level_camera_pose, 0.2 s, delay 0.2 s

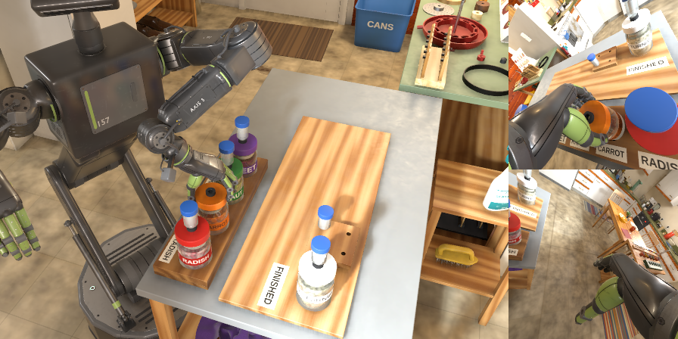R -445 710 609, 0 100 0, 66 0 -76, 96, tips 15 -12 123, 21 106 124, 4 106 125, -13 107 122, -28 104 102. L -107 855 829, 1 100 0, -98 1 -18, 72, tips 16 -4 125, 21 -89 126, 4 -92 125, -12 -89 121, -27 -87 109. Base. Camera 991, 0 68 74, 100 0 0
R389678402500600500566500424096t500500500i500500500m500500500r500500500l500500500 L473714457501600500402501482072t500500500i500500500m500500500r500500500l500500500 B500500500

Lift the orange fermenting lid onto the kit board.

L473712457501600500401500483056t499474498i499512500m500510499r500505500
